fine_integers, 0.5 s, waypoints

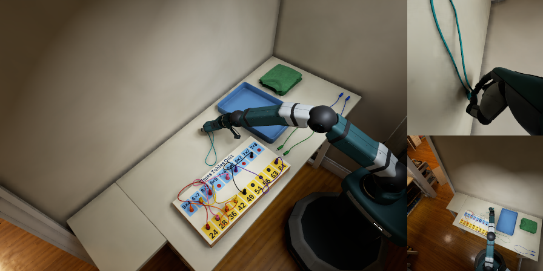R 473 -663 34, -18 -61 -77, 96 -28 0, 1, tips 18 35 106, 19 58 108, 6 44 63. Base. Camera 826 134 1098, -22 -57 -79, -89 46 -8
47279,-66269,3442,21028,15714,-7585,70,1809,3540,10623,1944,5804,10823,623,4416,6340,0,0,0

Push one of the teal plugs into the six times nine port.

47279,-66269,4442,21025,15714,-7575,0,1882,4301,10238,2042,4942,10320,625,4426,6342,-1,0,-3
